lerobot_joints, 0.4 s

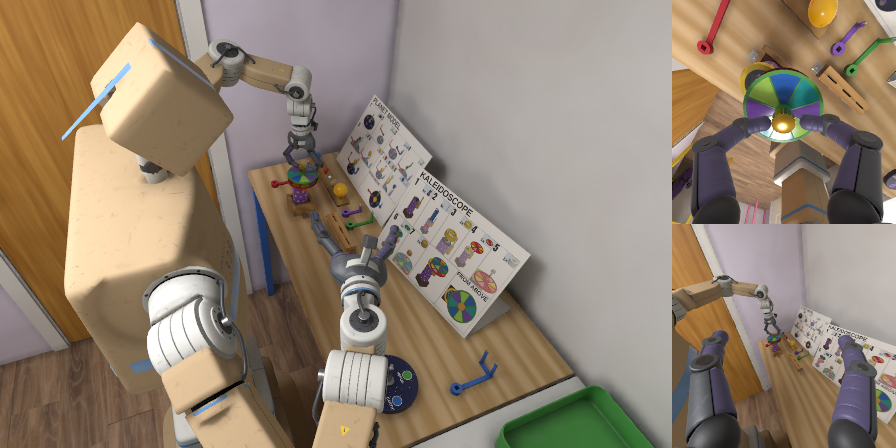R joints 27 62 -3 143 -39 11 -165, 325 -124 532, 33 94 -7, 92 -34 -21, 126, tips 0 -74 146, 0 74 147. L joints 101 55 -121 80 -69 10 -113, 400 475 199, 0 0 -100, 67 -74 0, 30, tips 0 25 130, 0 -21 131. Torso joints 616. Base. Camera 85 -648 1098, 26 67 -70, 94 -34 2
{"right_j1.pos": 26.6, "right_j2.pos": 61.6, "right_j3.pos": -3.5, "right_j4.pos": 143.2, "right_j5.pos": -38.7, "right_j6.pos": 11.4, "right_j7.pos": -165.5, "right_grip.pos": 100, "right_thumb_x.pos": 0.0, "right_thumb_y.pos": -74.4, "right_thumb_z.pos": 146.1, "right_index_x.pos": 0.0, "right_index_y.pos": 73.6, "right_index_z.pos": 146.7, "left_j1.pos": 101.1, "left_j2.pos": 55.3, "left_j3.pos": -121.2, "left_j4.pos": 80.0, "left_j5.pos": -68.8, "left_j6.pos": 10.0, "left_j7.pos": -112.9, "left_grip.pos": 24, "left_thumb_x.pos": 0.0, "left_thumb_y.pos": 24.9, "left_thumb_z.pos": 129.9, "left_index_x.pos": 0.0, "left_index_y.pos": -21.4, "left_index_z.pos": 130.5, "t1.pos": 616.4, "forward.pos": 0.0, "left.pos": 0.0, "turn_left.pos": 0.0}

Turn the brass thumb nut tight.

{"right_j1.pos": 26.6, "right_j2.pos": 61.7, "right_j3.pos": -3.4, "right_j4.pos": 143.2, "right_j5.pos": -38.7, "right_j6.pos": 11.4, "right_j7.pos": -165.5, "right_grip.pos": 100, "right_thumb_x.pos": 0.0, "right_thumb_y.pos": -74.4, "right_thumb_z.pos": 146.1, "right_index_x.pos": 0.0, "right_index_y.pos": 73.6, "right_index_z.pos": 146.8, "left_j1.pos": 95.3, "left_j2.pos": 56.1, "left_j3.pos": -111.0, "left_j4.pos": 78.4, "left_j5.pos": -74.2, "left_j6.pos": 5.9, "left_j7.pos": -60.0, "left_grip.pos": 26, "left_thumb_x.pos": 0.0, "left_thumb_y.pos": 25.9, "left_thumb_z.pos": 129.9, "left_index_x.pos": 0.0, "left_index_y.pos": -24.4, "left_index_z.pos": 130.5, "t1.pos": 616.5, "forward.pos": 0.0, "left.pos": 0.0, "turn_left.pos": 0.0}
